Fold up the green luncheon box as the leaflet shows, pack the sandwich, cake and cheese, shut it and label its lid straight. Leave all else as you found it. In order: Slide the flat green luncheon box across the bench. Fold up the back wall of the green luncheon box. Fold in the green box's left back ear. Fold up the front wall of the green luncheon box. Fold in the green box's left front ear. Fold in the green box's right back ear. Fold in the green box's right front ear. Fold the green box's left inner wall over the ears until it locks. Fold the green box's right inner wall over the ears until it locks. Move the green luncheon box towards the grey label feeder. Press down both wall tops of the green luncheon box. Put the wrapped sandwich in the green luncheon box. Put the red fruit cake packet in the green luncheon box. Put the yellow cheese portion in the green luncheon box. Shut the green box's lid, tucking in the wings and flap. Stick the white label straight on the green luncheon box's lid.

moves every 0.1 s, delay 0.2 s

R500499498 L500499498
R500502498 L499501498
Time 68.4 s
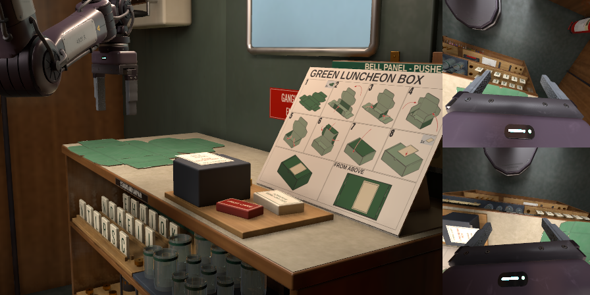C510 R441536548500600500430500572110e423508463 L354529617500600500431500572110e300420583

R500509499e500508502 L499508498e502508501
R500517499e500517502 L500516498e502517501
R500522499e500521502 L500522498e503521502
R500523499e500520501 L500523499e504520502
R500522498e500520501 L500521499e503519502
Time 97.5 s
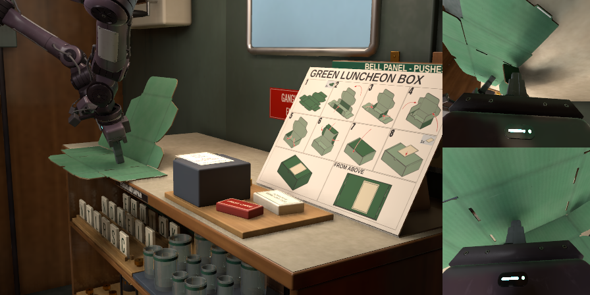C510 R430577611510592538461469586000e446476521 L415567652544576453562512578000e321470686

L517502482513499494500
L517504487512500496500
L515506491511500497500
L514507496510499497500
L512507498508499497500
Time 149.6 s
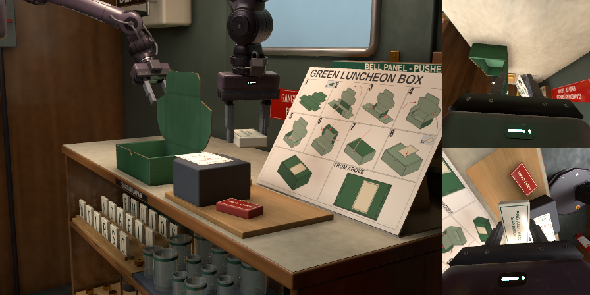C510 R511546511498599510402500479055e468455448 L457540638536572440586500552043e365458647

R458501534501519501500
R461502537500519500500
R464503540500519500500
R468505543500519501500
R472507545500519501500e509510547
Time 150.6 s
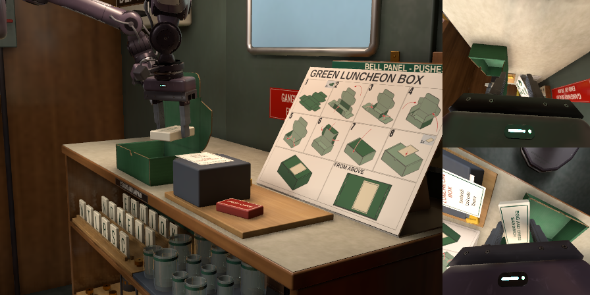C510 R471551557506599509414500552055e475462480 L457540639536572440586500552043e365458647

R477506544501518500500e485508552
R478508540501517500500e482511547
R480507537501515500500e480510543
R483504530501512500500
R489502520501509500500
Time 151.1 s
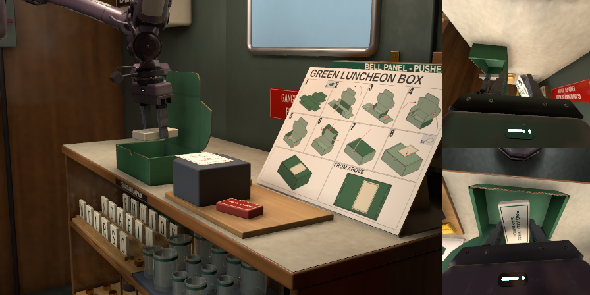C510 R459555580508599507435500576055e468464509 L457540639536572440585500552043e365458647

R494501510500505500500
hold
R499499499
hold
hold
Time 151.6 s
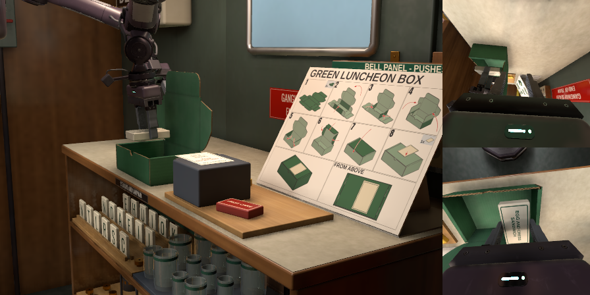C510 R453557593509599505449500586055e462467520 L457540639536572440586500552043e365458647

hold
R500499498
R501499497
hold
hold
hold
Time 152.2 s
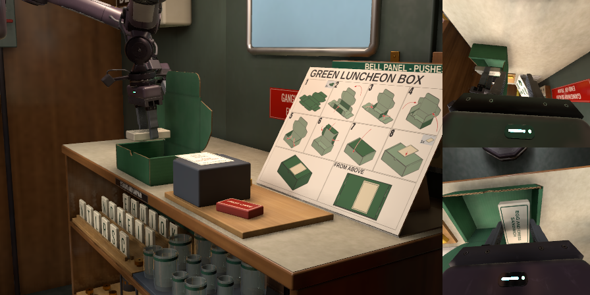C510 R453557593509599505448500586055e462467520 L457540639536572440586500552043e365458647

R500515498
R500531498
R500537498
R499535499
R499527498
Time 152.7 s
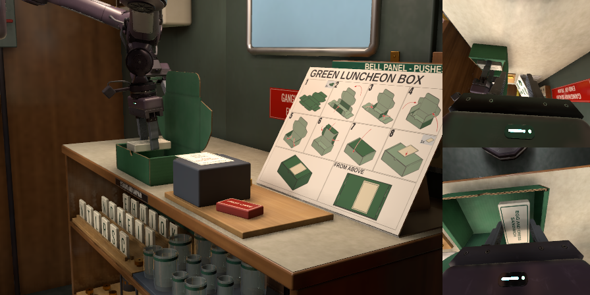C510 R453566592509599505449500586055e461471520 L457540639536572440586500552043e365458647

R500517498501500500510e494507506
R499507498
hold
R500499498
hold
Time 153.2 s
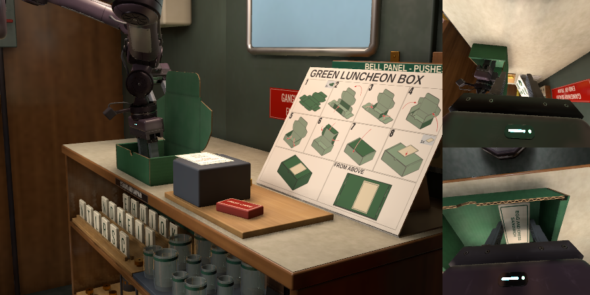C510 R453577592509599506448500586058e458476522 L457540639536572440586500552043e365458647

hold
R499499499
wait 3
R499477498
R500455497
R504450491500497499500
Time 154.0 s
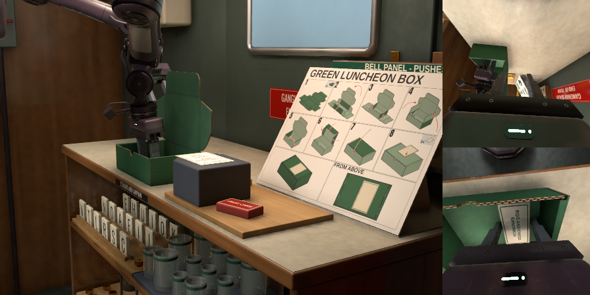C510 R453577592509599506448500586065e458476522 L457540639536572440586500552043e365458647

R509457482499492500500e516475485
R516470470499485500500
R522483460500479500500
R525490455500477500500
R525491454500477500500
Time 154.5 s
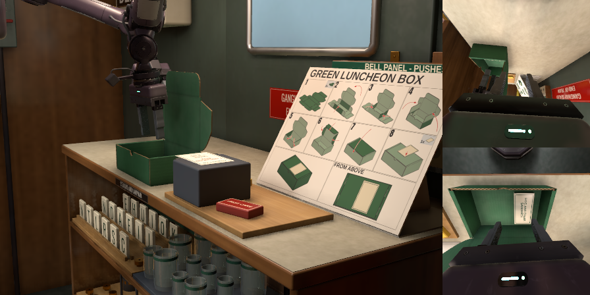C510 R456556588509599506441500581065e467465512 L457540639536572440586500552043e365458647

R524491454500477500500e511486453
R524491455500477500500e507484455
R524491456500477500500
R524492455499477500500
R525493454499477500500
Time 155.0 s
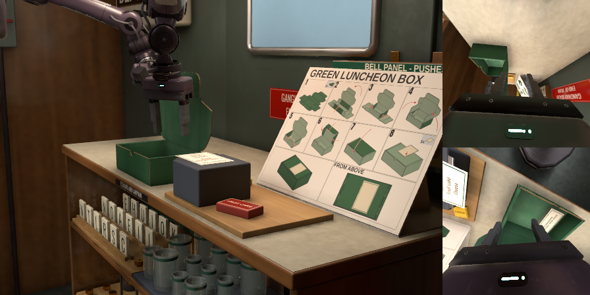C510 R471550561505599510410500544065e475457485 L457540638536572440586500552043e365458647

R524493454500476500500
R524495454500476500500
R523497453500477500500e491490467
R523498453500477500500e490493470
R522498454500476499497e489497474
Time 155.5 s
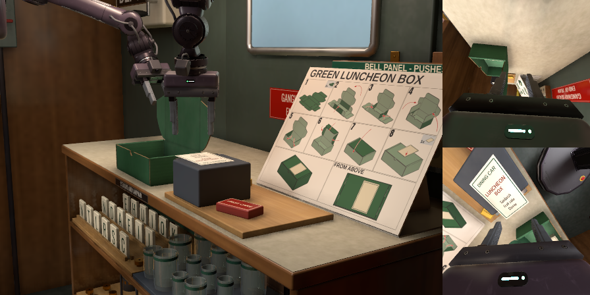C510 R485547536500599511400500501065e473453460 L457540638536572440586500552043e365458647

R522499453499476499500e490497477
R523498454499477499500e491497482
R522499455500478500500e492497486
R520499457500478500500 L499499499
R519499460500479499500
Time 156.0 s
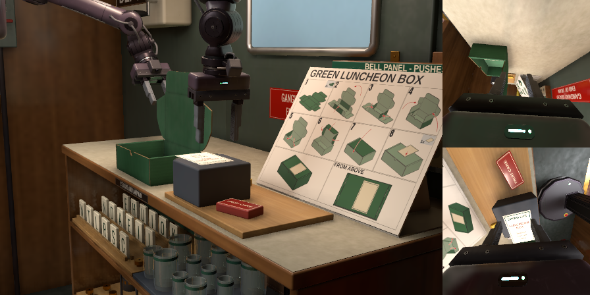C510 R497546513496599510407500462062e466450444 L457540638536572440586500552043e365458647

R517499464499482499500
R512499473499487500500
R507499483500491500500
R503499492
hold
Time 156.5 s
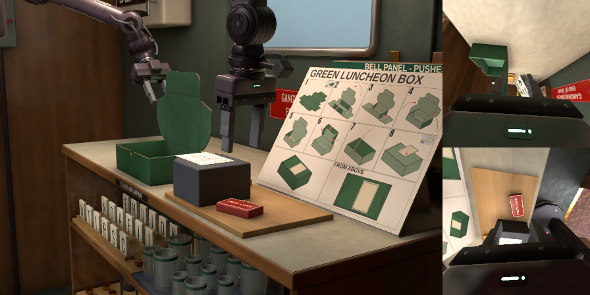C510 R509546491492599508429500430062e463449438 L457540638536572441586500552043e365458647

hold
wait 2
R498499501
hold
R498499501
hold
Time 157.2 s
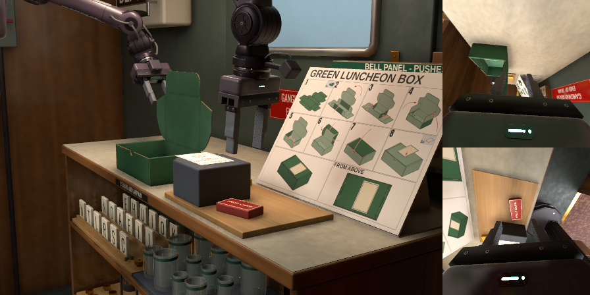C510 R510546489492599508432500427062e462449438 L457540638536572441586500552043e365458647

hold
hold
R497521502
R496544504499499500500
R495553504e514515522
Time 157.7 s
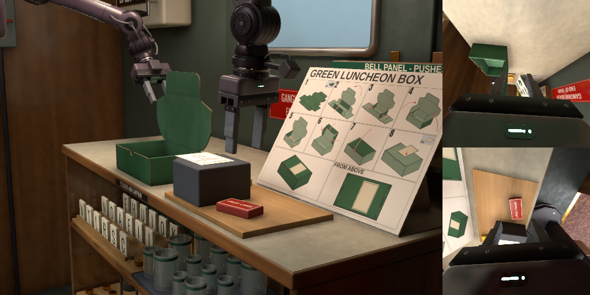C510 R510547489493599508431501427062e462449438 L457540638536572441586500552043e365458647

R495551504e511516521
R495540503e508515517
R496527501
R497512500
hold
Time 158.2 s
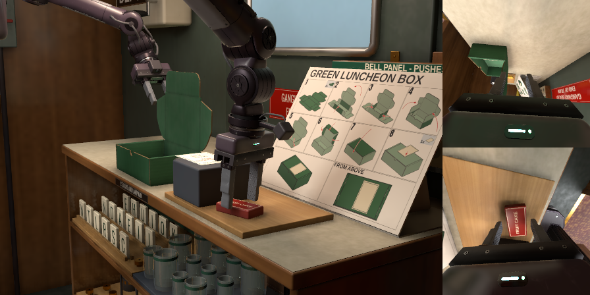C510 R508571491492599506432499426062e467457447 L457540638536572441586500552043e365458647

R499499500
R500499500500500500497
hold
R499499500
hold
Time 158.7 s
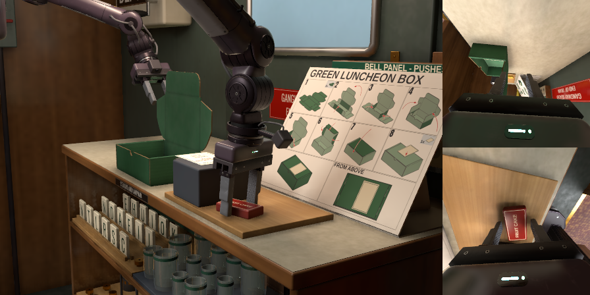C510 R507575491492599507432500427062e468458448 L457540638536572441586500552043e365458647

R498499500500500499497
hold
R499499499500500500497
hold
R499499500500500500497
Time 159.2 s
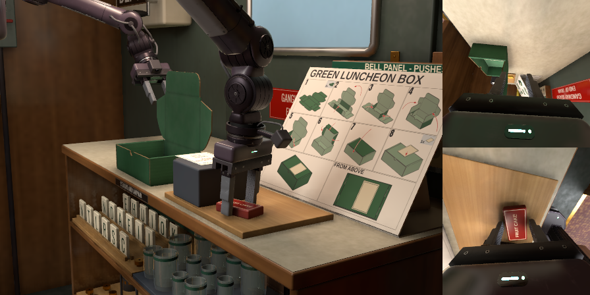C510 R507575492493600507432500427053e468458448 L457540638536572441586500552043e365458647

hold
R499499500500500500497
hold
R498499500500500500497
hold
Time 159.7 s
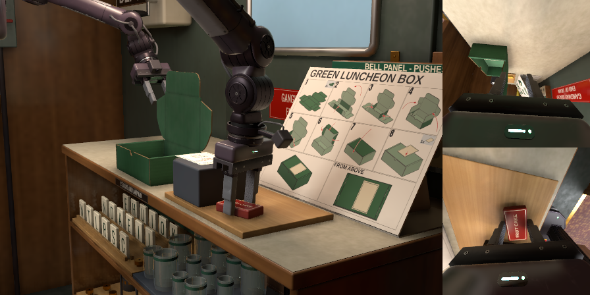C510 R507575492492599507432500427047e468458448 L457540638536572441586500552043e365458647

R499499499500500500497
hold
R499498500
R499492500
R499483500
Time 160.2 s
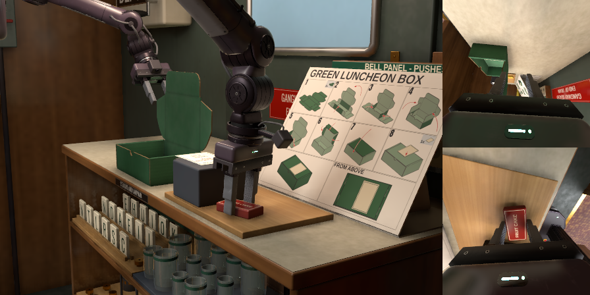C510 R507575491492599507432500426043e468458448 L457540638536572441586500552043e365458647

R499467500
R498454500
R496448503
R493451508500501500500
R485465521500502500500
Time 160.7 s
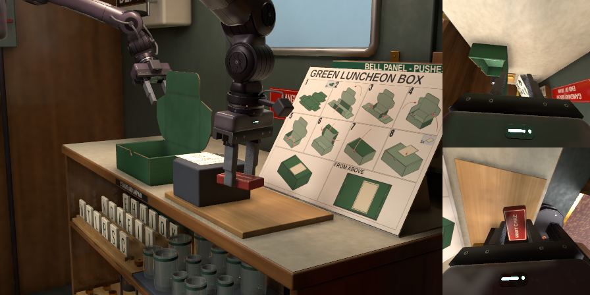C510 R507559492493599507432500427043e465453443 L457540638536572440586500552043e365458647

R477480534500504500500e506491511
R473491543500504500500
R471498545500504501500
R470501544500505501500
R470500543500505500500
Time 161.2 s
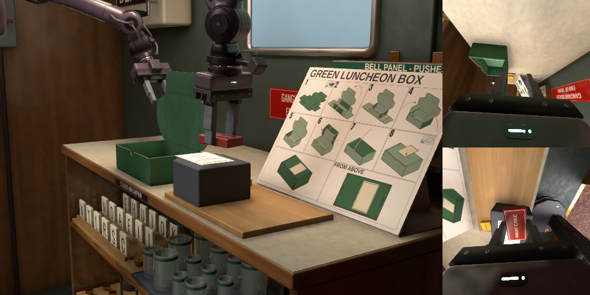C510 R499545505493600507429500430043e465448442 L457539638536572441586500552043e366457647

R471500543501504500500e512501531
R472502543501504500500e513500534
R473505544500505500500
R473508545500505500500
R474511543500504500500
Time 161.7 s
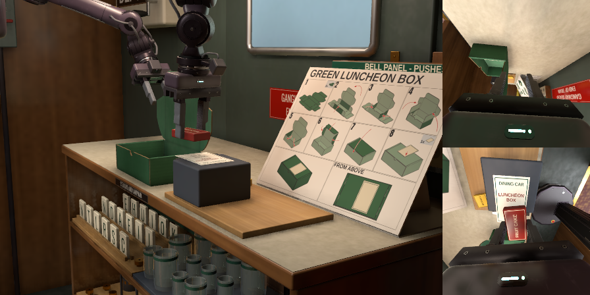C510 R481546532494599508422500437043e472449457 L457539638536572441585500552043e365458647

R476510544501504500500
R477511542500505500500e503510545
R477511540500504500500e500509545
R479509537500504500500e497510540 Le505499498
R481507533501504500500e495510537
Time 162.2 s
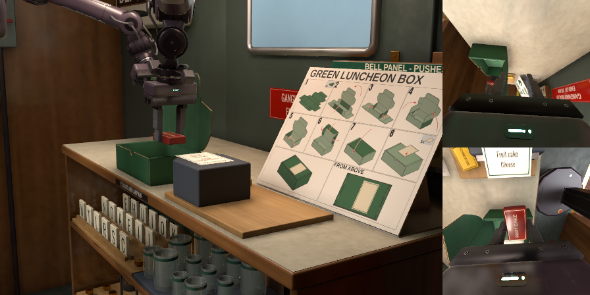C510 R469552554494600508417500444043e475454480 L457540638536572441586500552043e365458647

R486507523e495509528
R491505514501501500500e496507519
R496501506
hold
hold
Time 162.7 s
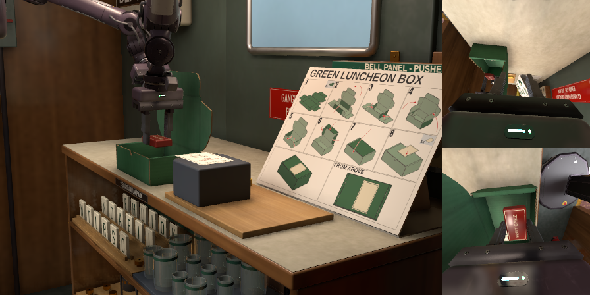C510 R460557571495599509415500448043e473459496 L457540639536572440586500552043e365457647

hold
hold
hold
R501499498
R501499497
hold
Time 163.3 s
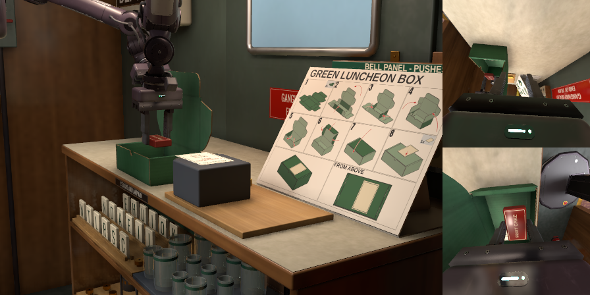C510 R460557571495599509415500448043e473459497 L457540639536572440586500552043e365457647

hold
hold
R500516498
R500532498
R499538498
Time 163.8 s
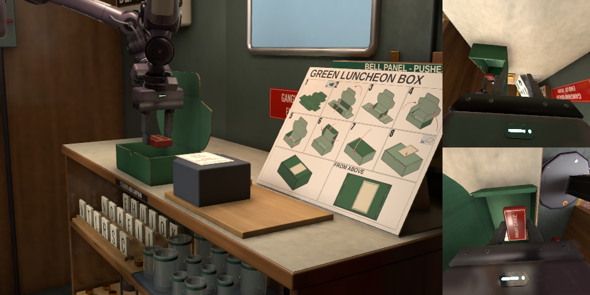C510 R461558571495599509415500448043e473459496 L457540638536572440586500552043e365457647

R499534499
R500527498
R500517499500501500510
R499508499
hold
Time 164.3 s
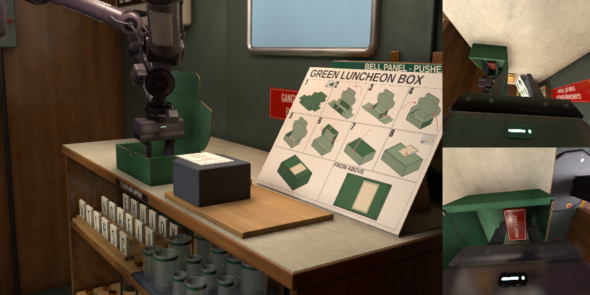C510 R461576570494599509414500448043e471469499 L457540639536572440586500552043e365457647

hold
hold
hold
R500476499e504485499
R500453497500501500500e508472492
R505449490500506500500
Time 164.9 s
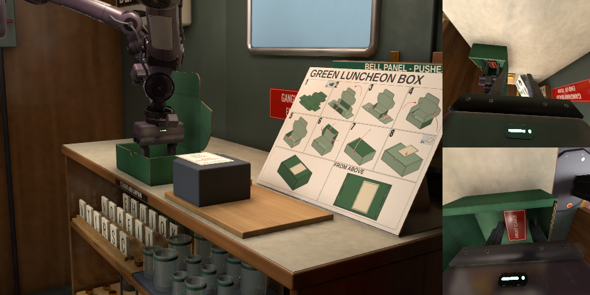C510 R460576570494599508414499449053e470470500 L457540639536572440586500552043e365457647

R510458480500514500500
R518473468500523500500
R524487459500529500500
R527493457500532500500
R528494458500533500500e498498461
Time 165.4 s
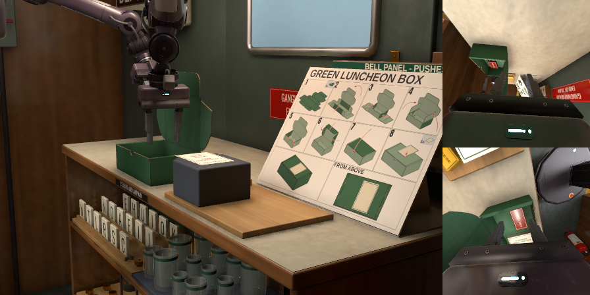C510 R465555563497599510405500468053e475459487 L457540639536572440586500552043e365457647

R530495464500532500500e497495468
R533496470500532500503
R538496479500531500500
R541497486500530500504
R540498492500528500500
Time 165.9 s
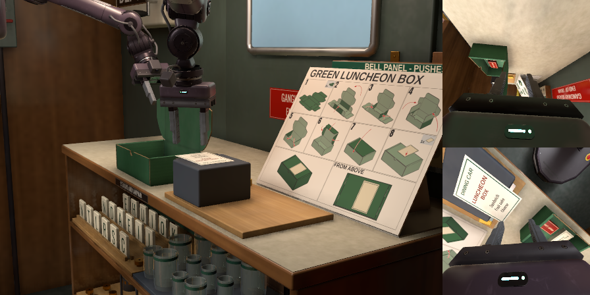C510 R484552541504599510406500534053e474457466 L457540638536572440586500552043e365457647

R537498495499525500505
R528498497500518500500
R517498498500512499500
R507499498
hold
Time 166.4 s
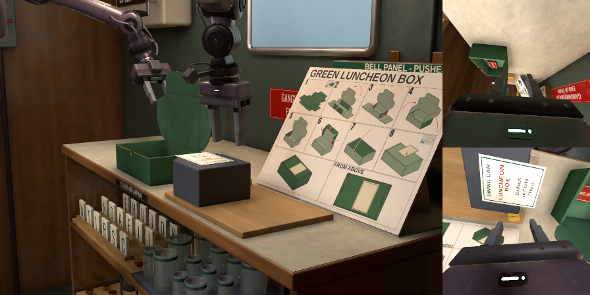C510 R504552538507599507430500572058e474458466 L457540638536572440586500552043e365457647

R499499499500500500500
hold
hold
hold
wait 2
R498499500
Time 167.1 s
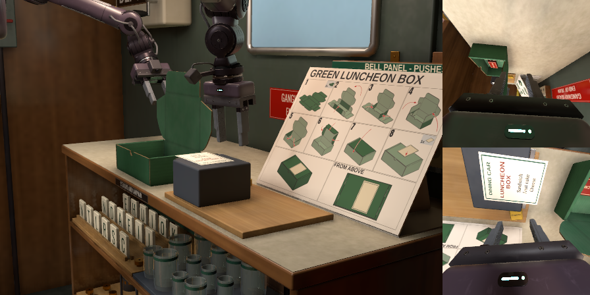C510 R505551538508599507433500574058e474459467 L457540638536572440586500552043e365457647

hold
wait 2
R500516500500499500500
R502534500500498500500e501512514
R503541500
R503538501501499500500
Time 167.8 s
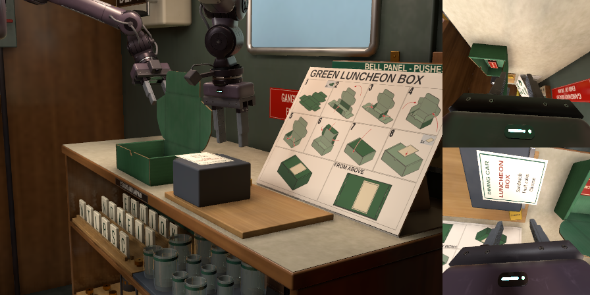C510 R505554538508599507432500573058e474460468 L457540638536572440586500552043e365457647

R501533500
R500525500500499499500
R500513500
hold
hold
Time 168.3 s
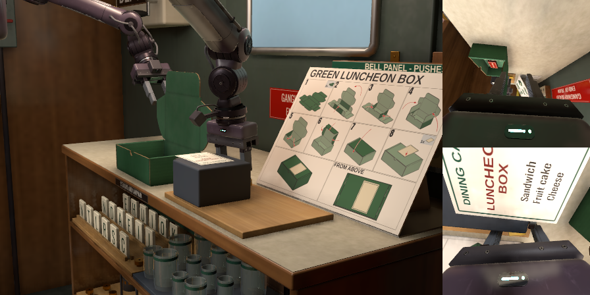C510 R506573539507600507431500572058e473468474 L457540638536572440586500552043e365457647

R499499499501500500497
R499499499
hold
hold
R499499499500500500497
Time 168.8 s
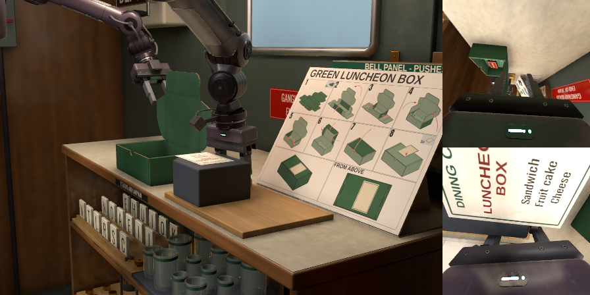C510 R506575539508599507430500572058e473469474 L457540638536572440586500552043e365458647

hold
R499499499500500500497
hold
R499499499500500500497
hold
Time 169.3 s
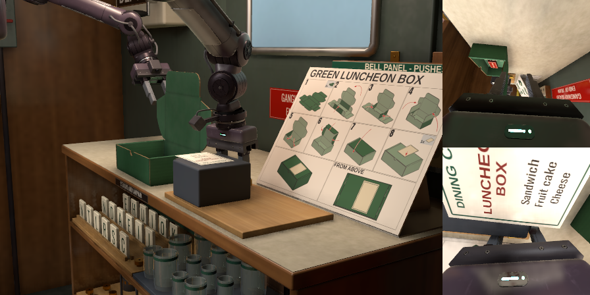C510 R506575539508599507430500572049e473469474 L457540638536572440586500552043e365458647

R499499500500500500497
hold
R499499499500500500497
hold
R499498499
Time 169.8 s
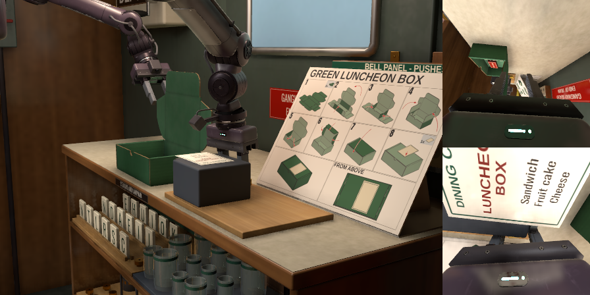C510 R506575539507599507430500572043e473469474 L457540638536572440586500552043e365458647

R499492499
R499484499
R499468499
R497454499e503478493
R486453495500502500500
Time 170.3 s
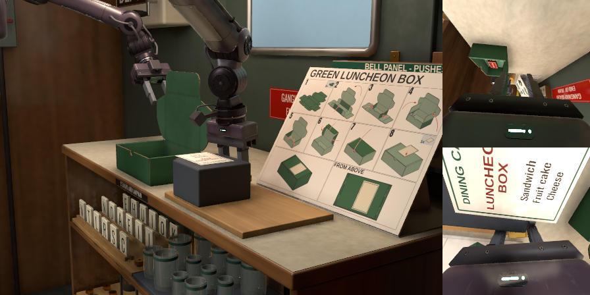C510 R506572539507599507430500572042e474467473 L457540638536572440586500552043e365458647

R472463491500503500500
R460479490500504500500
R452493493500505500500
R455502509499506501500e502503509
R462505529500506501500
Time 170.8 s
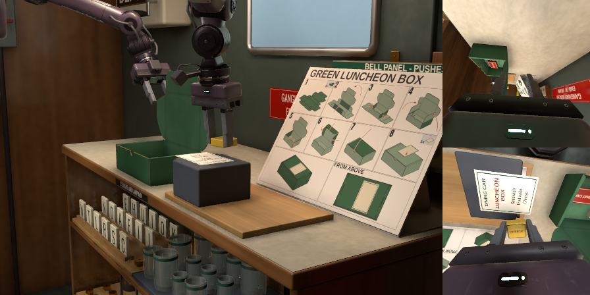C510 R498552537508599507432500574042e473459463 L457540638536572440586500552043e365457647

R472506544500506500500
R479507549500505500500
R483505548500504500500
R484505545500505500500e497505550
R485504541500504500500
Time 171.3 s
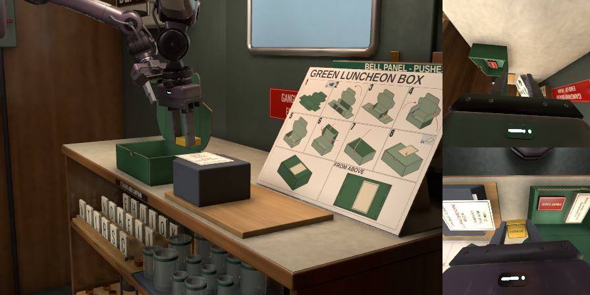C510 R477554552509599506442500581042e475463478 L457540638536572440586500552043e365458647

R487503537500503500500
R490503528501503500500
R494502517501502500500
R497500507
hold
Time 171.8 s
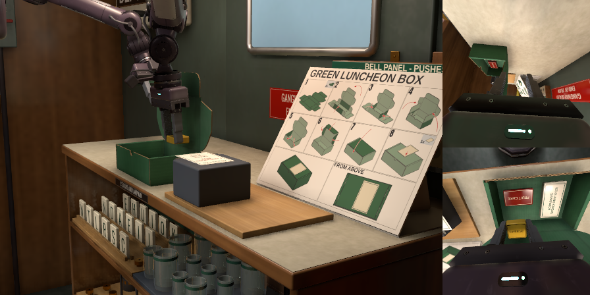C510 R470557574509599505448501585042e471466500 L457540639536572440585500552043e365457647

hold
hold
hold
hold
R500500498
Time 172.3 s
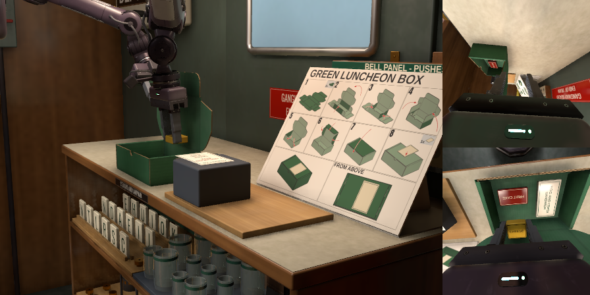C510 R469557576509599505448500586042e471466502 L457540638536572440586500552043e365457647

hold
hold
R500499498
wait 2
R499515498
R498531498
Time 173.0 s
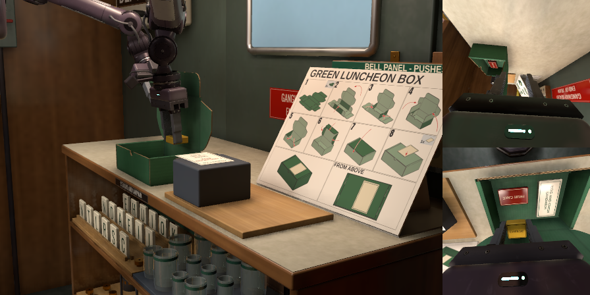C510 R470557576509599505448500586042e471466502 L457540638536572440586500552043e365457647

R497537497
R498534497e493515507
R498527497
R499518498501500500509
R499508498
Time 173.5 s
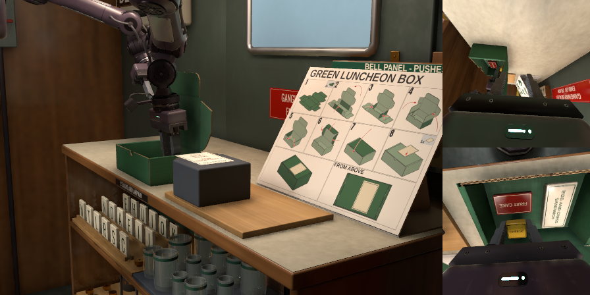C510 R469572576509599505448500586042e468473504 L457540639536572440585500552043e365457647

R499501499
hold
hold
hold
R499477498 L507502488
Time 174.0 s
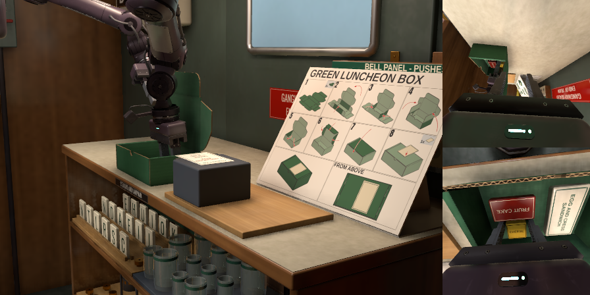C510 R469577576509599506448500586051e467476504 L457540638536572440586500552043e365457647

R500456498500499500500 L515505477
R501453496499494500503e508476497 L517505471
R500463493499487500505e507477496 L514505472
R499478491498478500500 L508502483
R499492489498472500508 L501501494
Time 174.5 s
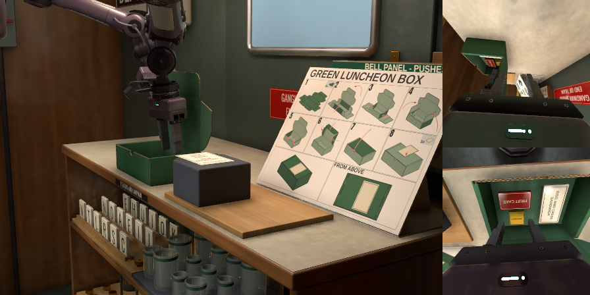C510 R469563575509599505445500583051e470469502 L462542631536572440586500552043e369460646

R500499488498470501500
R500500488498469501503 L499499499
R500501488498469500500
R500501488498469500503e502490497
R500500487497469501500
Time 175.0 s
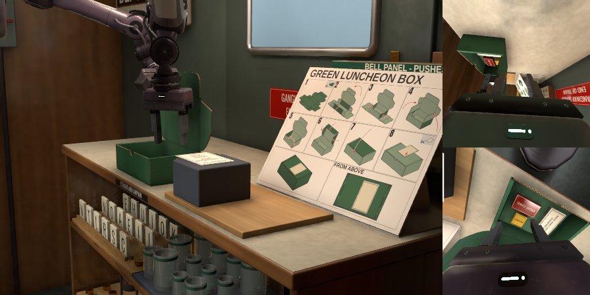C510 R469558570505600505411502546061e473463497 L464543627536572440585500552043e370461645

R499500487497469501500
R499501487498469500500
R500501487498469500505
R500502487498469501500
R500504488498471501500e500493502
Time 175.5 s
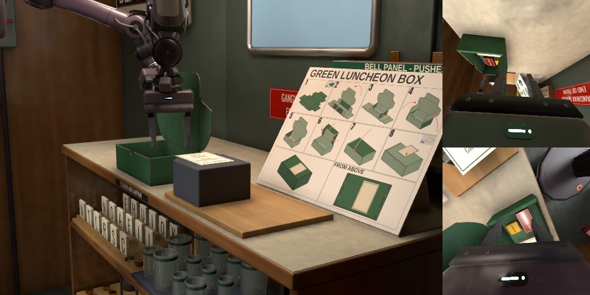C510 R469558563501600502402502482069e474458494 L464543627536572440586500552043e370461645

R501509492499481500500
R500514496500492500500 L497499497
R499511498500498500500 L488499490
L479499483
L479500480
